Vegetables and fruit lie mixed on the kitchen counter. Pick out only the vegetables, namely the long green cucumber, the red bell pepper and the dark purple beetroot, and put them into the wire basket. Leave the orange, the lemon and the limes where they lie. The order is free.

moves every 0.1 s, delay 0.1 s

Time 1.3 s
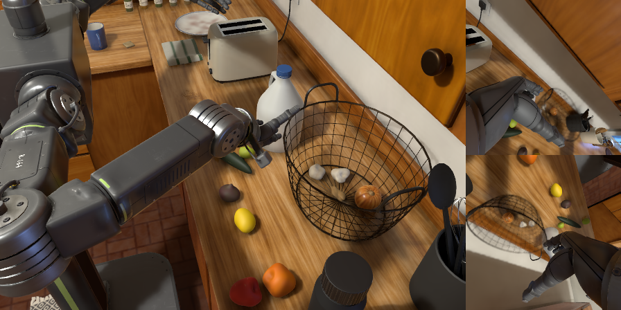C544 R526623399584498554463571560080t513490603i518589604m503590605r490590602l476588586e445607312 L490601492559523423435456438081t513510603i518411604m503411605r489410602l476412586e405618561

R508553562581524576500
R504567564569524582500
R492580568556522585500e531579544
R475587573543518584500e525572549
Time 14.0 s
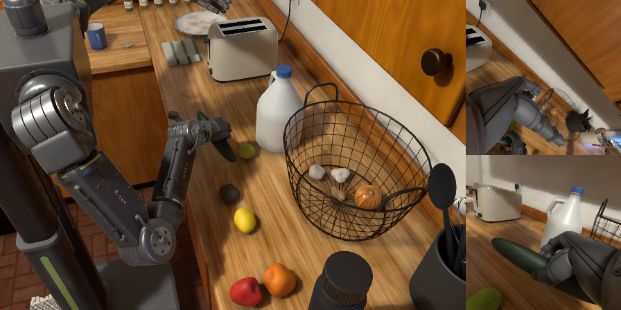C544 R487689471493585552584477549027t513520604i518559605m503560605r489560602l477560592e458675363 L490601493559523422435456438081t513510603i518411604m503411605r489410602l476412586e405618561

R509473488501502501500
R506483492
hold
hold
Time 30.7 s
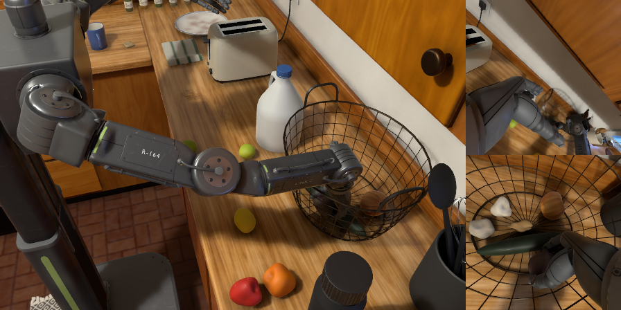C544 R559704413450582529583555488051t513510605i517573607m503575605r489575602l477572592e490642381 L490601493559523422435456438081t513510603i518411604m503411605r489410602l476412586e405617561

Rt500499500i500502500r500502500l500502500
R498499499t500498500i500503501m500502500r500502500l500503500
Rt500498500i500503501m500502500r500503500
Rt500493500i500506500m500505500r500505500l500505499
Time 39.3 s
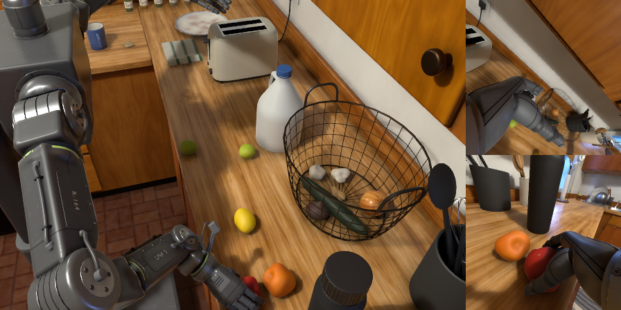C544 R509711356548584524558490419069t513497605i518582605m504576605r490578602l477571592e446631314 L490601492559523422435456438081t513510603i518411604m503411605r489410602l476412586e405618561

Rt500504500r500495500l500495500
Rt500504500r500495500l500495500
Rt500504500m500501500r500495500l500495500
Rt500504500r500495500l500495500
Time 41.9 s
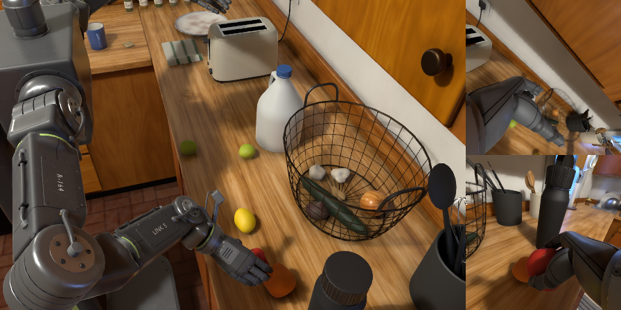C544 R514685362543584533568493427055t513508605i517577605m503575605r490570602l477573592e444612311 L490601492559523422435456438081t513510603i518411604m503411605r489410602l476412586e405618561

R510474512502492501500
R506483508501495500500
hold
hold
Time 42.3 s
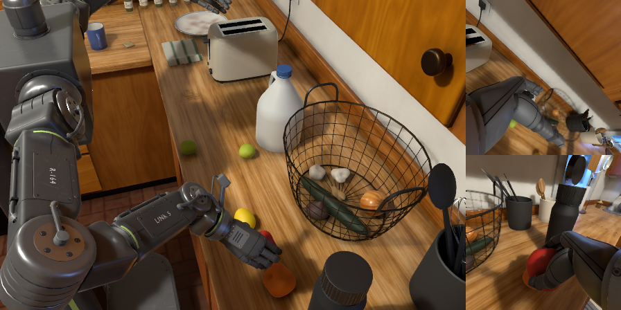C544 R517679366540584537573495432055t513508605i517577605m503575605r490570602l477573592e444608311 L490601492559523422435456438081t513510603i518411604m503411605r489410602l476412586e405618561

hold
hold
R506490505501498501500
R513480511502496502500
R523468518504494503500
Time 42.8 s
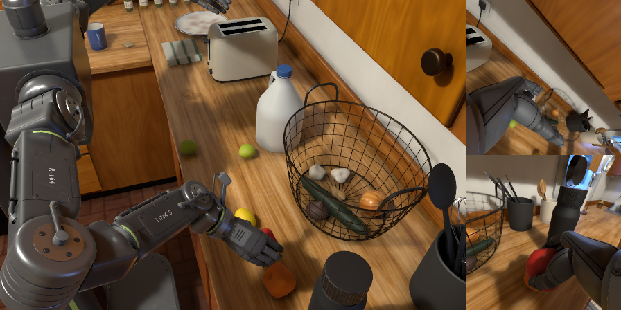C544 R519676367539584538575496434055t513508605i517577605m503575605r490570602l477573592e444609311 L490601492559523423435456438081t513510603i518411604m503411605r489410602l476412586e405618561

R529462523505493503500
R534457527505492504500
R537456530505491504500
R539457531504491504500e532543519
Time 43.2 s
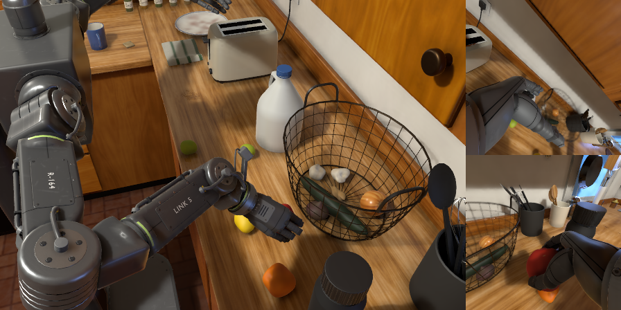C544 R529665375532583545579502439055t513508605i517577605m503575605r490570602l477573592e446613312 L490601492559523423435456438081t513510603i518411604m503411605r489410602l476412586e405618561

R541460533504490505500e541543527
R544465535503490506500e549540537
R547473537502489506500e554530545
R549488538500488507500e554512547
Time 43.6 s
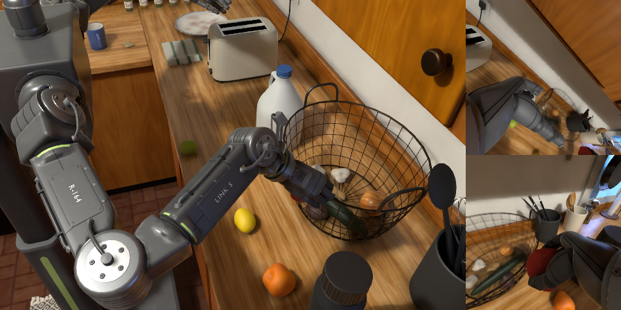C544 R545651388518583552586512451055t513508605i517577605m503575605r490570602l477573592e464630324 L490601492559523423435456438081t513510603i518411604m503411605r489410602l476412586e405618561

R549503538498487507500e551502549
R546520534494487508500
R542534528491488508500
R535547522488489508500
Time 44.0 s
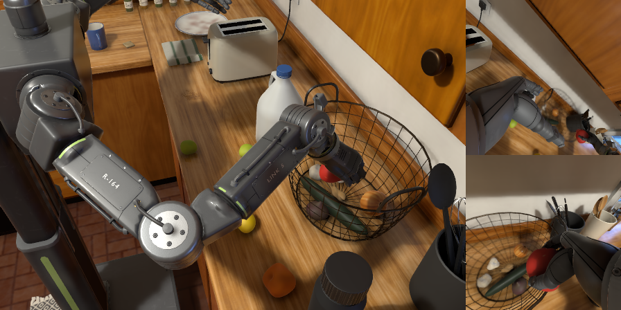C544 R562655400501587550591520464055t513508605i517577605m503575605r490570602l477573592e480631341 L490601492559523423435456438081t513510603i518411604m503411605r489410602l476412586e405618561

R529554518486490508500
R521555514483491508500
R515553510481492508500
R508548506480493507500
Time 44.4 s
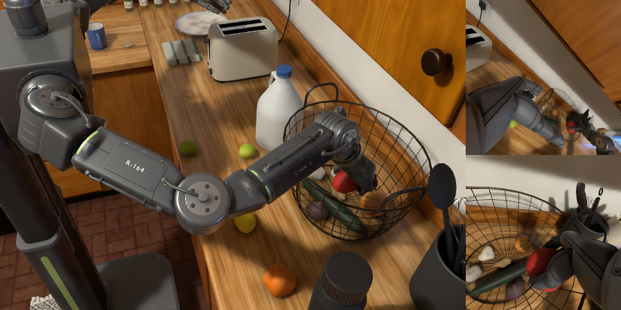C544 R570672405487592536593524472055t513508605i517577605m503575605r490570602l477573592e487634355 L490601492559523423435456438081t513510603i518411604m503411605r489410602l476412586e405618561

R503544503479494507500
R498540501478495507500
R494538499478495508500
R492536498479496507500
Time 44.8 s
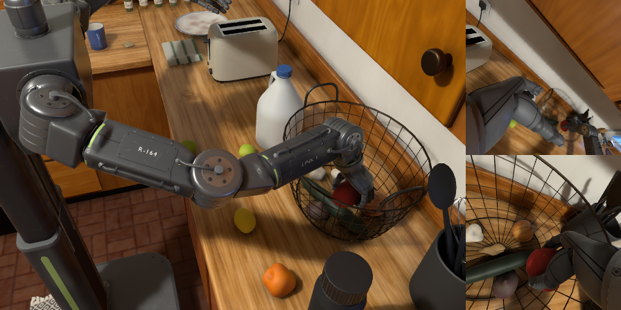C544 R571687406476596512593527473055t513508605i517577605m503575605r490570602l477573592e491635370 L490601493559523423435456438081t513510603i518411604m503411605r489410602l476412586e405617561

R490534497481496507500
R488532496484497505500
R487529495487497504500
R488524495491498503500
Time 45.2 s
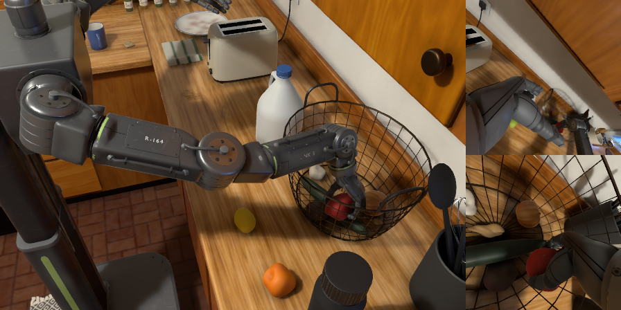C544 R567700405467594489592528472055t513508605i517577605m503575605r490569602l477573592e492637384 L490601493559523423435456438081t513510603i518411604m503411605r489410602l476412586e405618561

R490519495t501513499i501493501m500494500
R494511497t500504500i500498500m500498500
R496505498499500500500t500499500i499500500m500501500r500501500l500501500
Rt499499500i499501500m500502500r500502500
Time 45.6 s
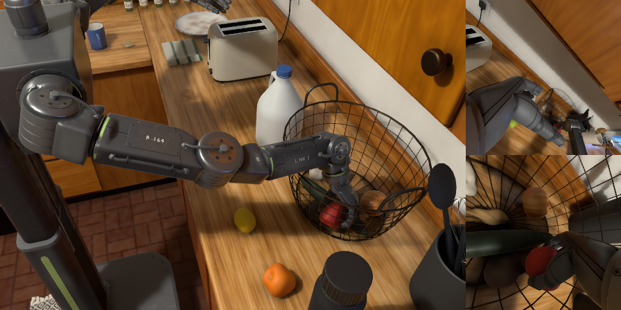C544 R565705404466593485591529471056t514508605i518578605m503575605r490570602l477573592e491639386 L490601493559523422435456438081t513510603i518411604m503411605r489410602l476412586e405617561

Rt499498500i499502500m500502500r500503500
Rt499498500i500502500m500503500r500503500
Rt499493500i500505500m500506500r500507500l500505499
Rt499487499i500505500m500510500r500512500l500509497
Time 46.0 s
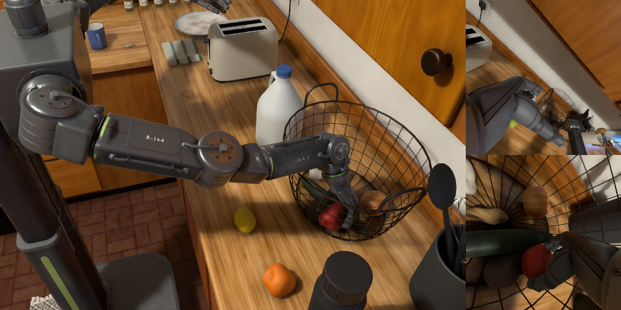C544 R565705404466593484591529471064t513504605i517582605m503579605r490574602l477575592e491639387 L490601493559523422435456438081t513510603i518411604m503411605r489410602l476412586e405618561

Rt500490500i500505500m500506500
Ri500501500m500502500r500507500l499506497
Ri500499500
hold
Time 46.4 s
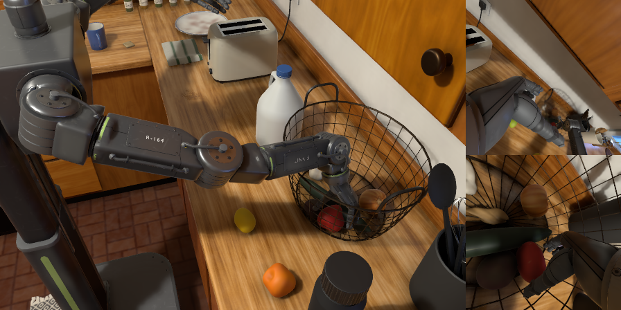C544 R565705404466593484591529471078t513494605i517584606m503585605r490584603l477582589e491639387 L490601493559523422435456438081t513510603i518411604m503411605r489410602l476412586e405618561

hold
hold
hold
R497499498
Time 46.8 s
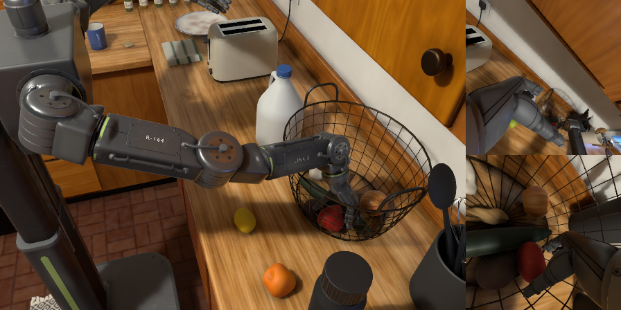C544 R565705404466593484591529471077t513494605i517581606m503585606r490585603l477581589e491639387 L490601493559523422435456438081t513510603i518411604m503411605r489410602l476412586e405618561

hold
R497499498
hold
hold
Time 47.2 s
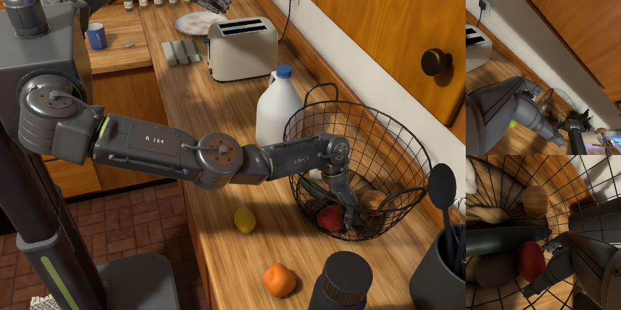C544 R565705404466593484591529471077t513494605i517581606m503585606r490585603l477581589e491639386 L490601493559523422435456438081t513510603i518411604m503411605r489410602l476412586e405618561

hold
R502488500502501499500
R507477501505501498500
R510466501510502495500
R510463501515503494500e503487473
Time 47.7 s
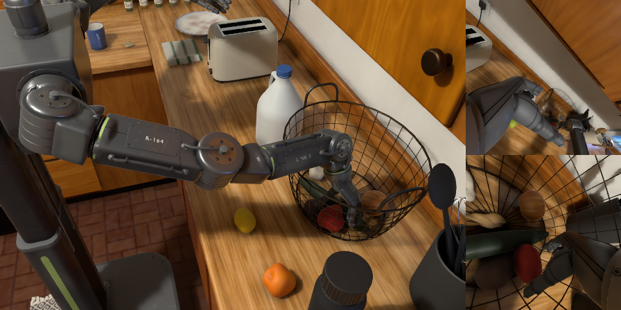C544 R567699405468594489592528471077t513494605i517581607m503585606r490585603l477581589e492637383 L490601493559523422435456438081t513510603i518411604m503411605r489410602l476412586e405618561

R509461500519505492500
R507461498521505492500t500496499i501507498m500504500r500505500l500506497
R503461497521506491500i501508498m500505500
R500460496521506491500t500496499l500506497
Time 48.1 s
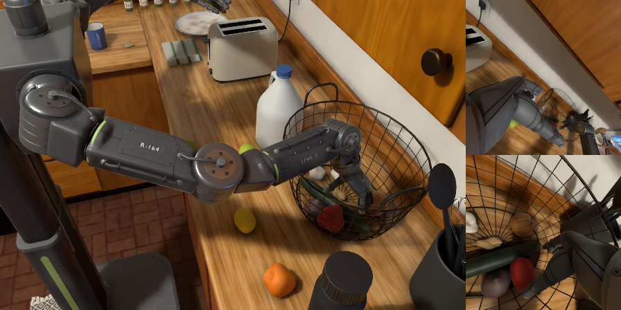C544 R571686405477597513593525472080t513492604i518586605m503588606r489589603l477585587e491634370 L490601493559523422435456438081t513510603i518411604m503411605r489410602l476412586e405617561

R495456494521507491500
R490452492521508491500
R483447489520509491500
R477444485518509491500
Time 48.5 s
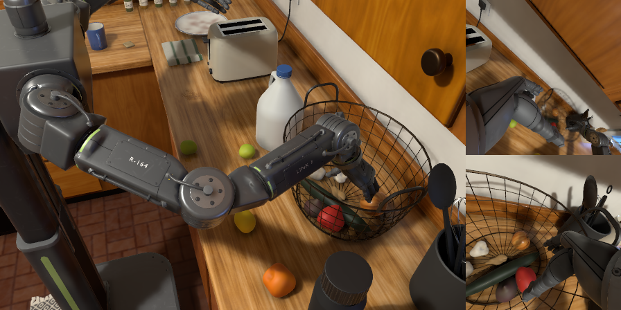C544 R569672404489593534593522470080t513490603i518589604m503590606r489590603l477588586e488634358 L490601493559523422435456438081t513510603i518411604m503411605r489410602l476412586e405617561

R470446482515510491500e476490451
R466451479512510492500
R464462479509510493500
R466473479507509494500
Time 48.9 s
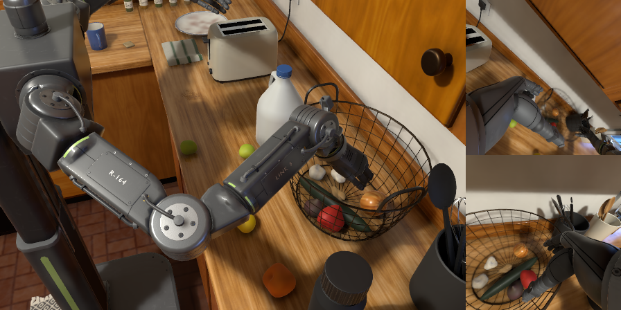C544 R559653398506586551591517461080t513489603i518589604m503590606r489590603l477588586e477631337 L490601492559523422435456438081t513510603i518411604m503411605r489410602l476412586e405618561

R471484482504507496500
R477491485503505497500
R485497491
hold
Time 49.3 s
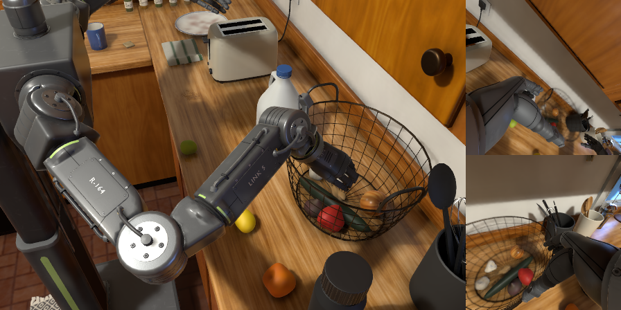C544 R551648392514583554588514455080t513489603i518589604m503590606r489590603l477588586e470628329 L490601492559523422435456438081t513510603i518411604m503411605r489410602l476412586e405618561

hold
hold
hold
hold
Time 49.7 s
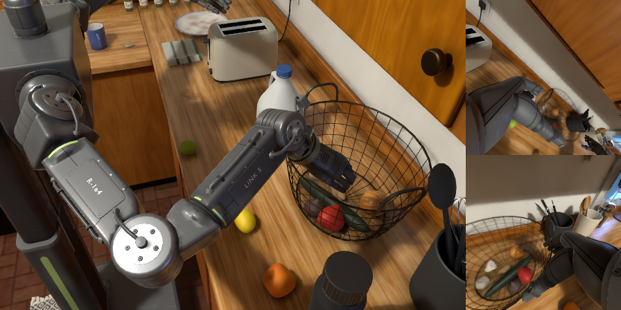C544 R550649392514583554588514455080t513489603i518589604m503590606r489590603l477588586e469628328 L490601492559523422435456438081t513510603i518411604m503411605r489410602l476412586e405618561

hold
hold
hold
hold
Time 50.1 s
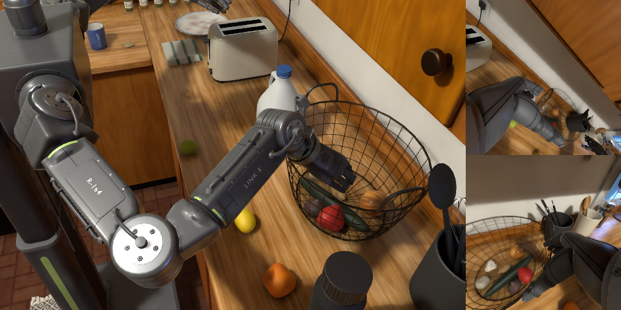C544 R550649392514583554588514455080t513489603i518589604m503590606r489590603l477588586e469628328 L490601492559523422435456438081t513510603i518411604m503411605r489410602l476412586e405618561

hold
hold
hold
hold
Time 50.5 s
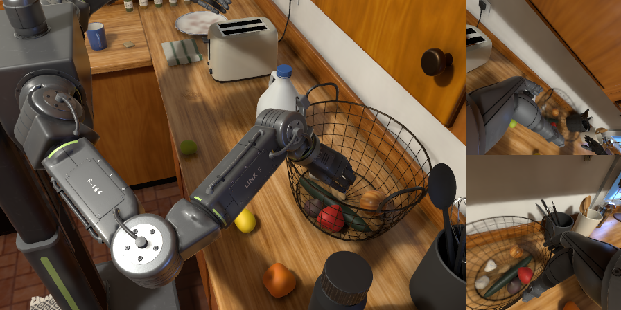C544 R550649392514583554588514455080t513489603i518589604m503590606r489590603l477588586e469628328 L490601492559523422435456438081t513510603i518411604m503411605r489410602l476412586e405618561

done
